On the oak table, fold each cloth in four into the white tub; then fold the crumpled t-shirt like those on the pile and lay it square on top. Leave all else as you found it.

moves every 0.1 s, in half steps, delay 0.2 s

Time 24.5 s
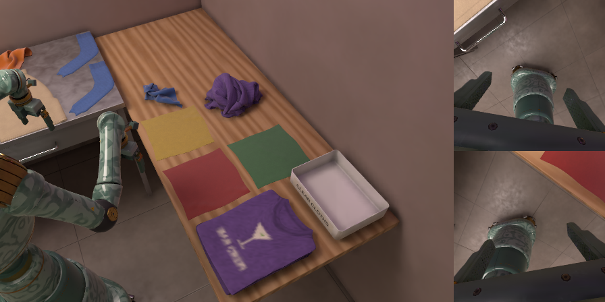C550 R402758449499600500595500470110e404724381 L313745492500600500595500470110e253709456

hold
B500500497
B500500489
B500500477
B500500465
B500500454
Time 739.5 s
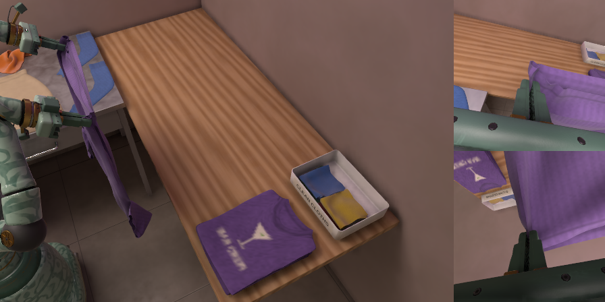C550 R404671422573557536456500590003e377688351 L361671511573557537545500411003e275678532

hold
hold
hold
hold
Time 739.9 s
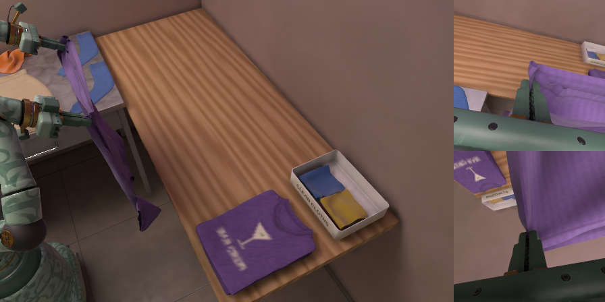C550 R404671422573557536456500590003e377688351 L361671511573557537545500411003e275678532

hold
hold
hold
hold
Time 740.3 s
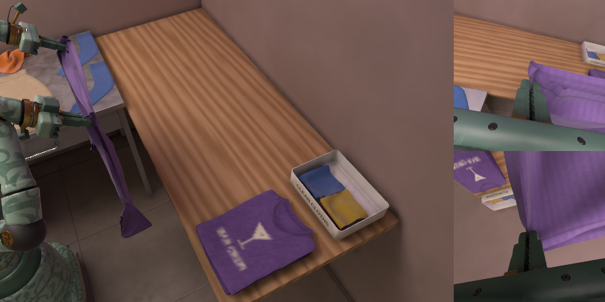C550 R404671422573557536456500590003e377688351 L361671511573557537545500411003e275678532

hold
hold
hold
hold
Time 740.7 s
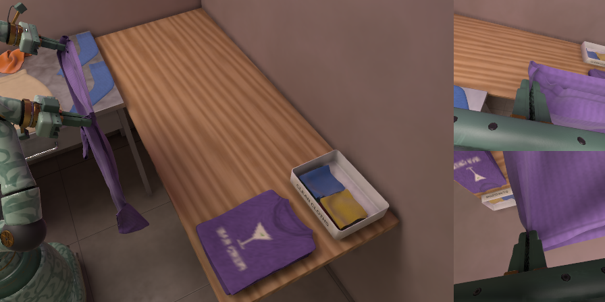C550 R404671422573557536456500590003e377688351 L361671511573557537545500411003e275678532

hold
hold
hold
hold
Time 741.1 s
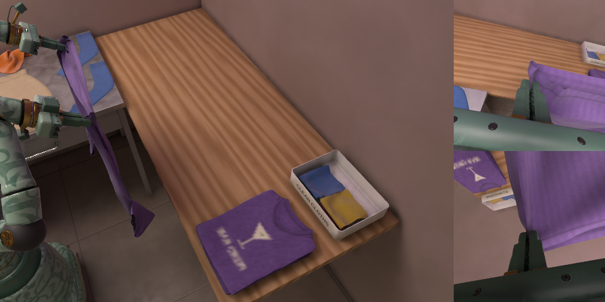C550 R404671422573557536456500590003e377688351 L361671511573557537545500411003e275678532

hold
hold
hold
hold
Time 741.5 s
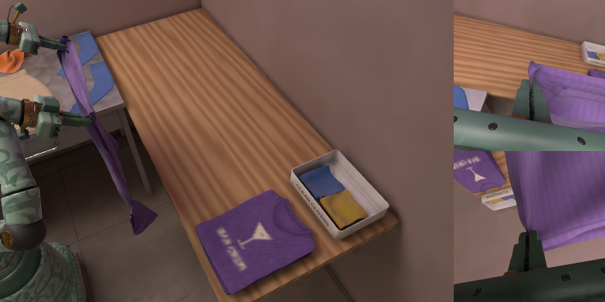C550 R404671422573557536456500590003e377688351 L361671511573557537545500411003e275678532

hold
hold
hold
hold
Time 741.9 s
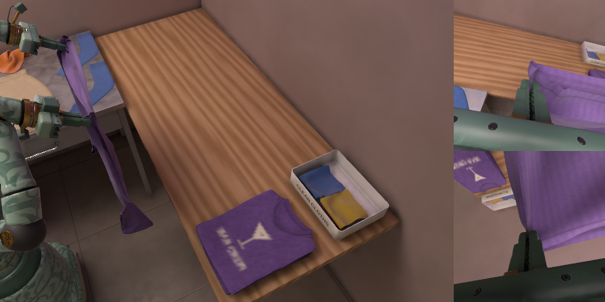C550 R404671422573557536456500590003e377688351 L361671511573557537545500411003e275678532

hold
hold
hold
hold
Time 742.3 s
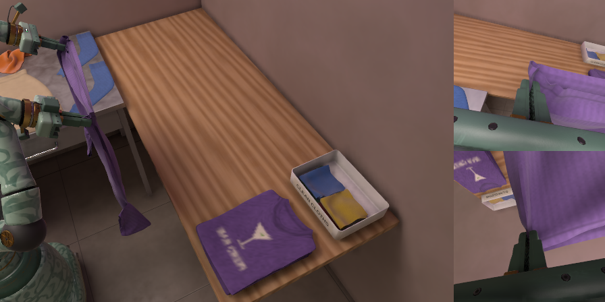C550 R404671422573557536456500590003e377688351 L361671511573557537545500411003e275678532

hold
hold
hold
hold
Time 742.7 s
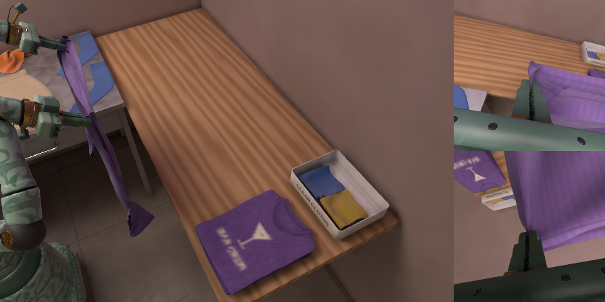C550 R404671422573557536456500590003e377688351 L361671511573557537545500411003e275678532

hold
hold
hold
hold
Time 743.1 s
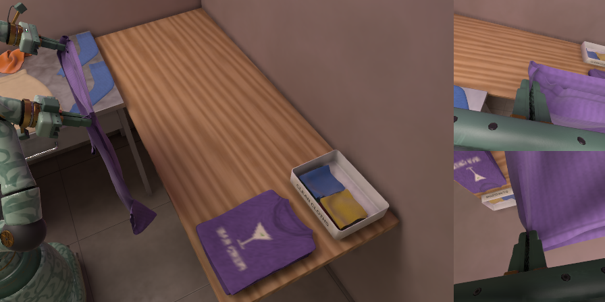C550 R404671422573557536456500590003e377688351 L361671511573557537545500411003e275678532

hold
hold
hold
hold
